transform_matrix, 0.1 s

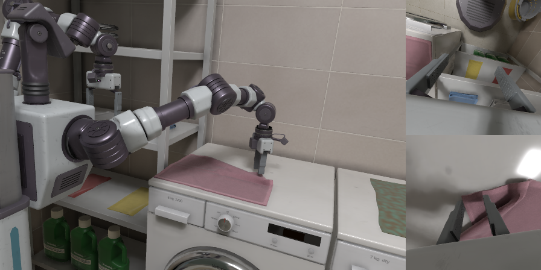R 574 -517 18, 0 0 -100, -85 -53 0, 40. L 310 -10 209, 0 0 -100, 0 100 0, 104. Camera -540 -722 445, 90 36 -26, 39 -92 8
right matrix: 0.526 -0.851 0.003 0.574 -0.850 -0.526 -0.004 -0.517 0.005 -0.001 -1.000 0.018; gripper: 0.040
left matrix: -1.000 -0.001 -0.002 0.310 -0.001 1.000 0.001 -0.010 0.002 0.001 -1.000 0.209; gripper: 0.104

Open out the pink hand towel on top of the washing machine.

right matrix: 0.521 -0.853 0.005 0.574 -0.853 -0.521 0.001 -0.517 0.002 -0.005 -1.000 0.008
left matrix: -1.000 -0.001 -0.001 0.309 -0.001 1.000 0.000 -0.010 0.001 0.000 -1.000 0.209
